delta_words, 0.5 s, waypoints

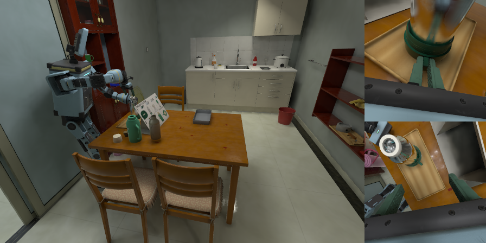R -524 498 1661, 13 96 26, 89 0 -46, 90. L -556 790 1862, 19 47 -87, -98 0 -21, 11. Base. Camera 1564, -1 44 90, 100 3 0

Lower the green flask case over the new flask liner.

R right 47 down 1 near 176 tipnear 8 tipleft 4 L right 0 close 11
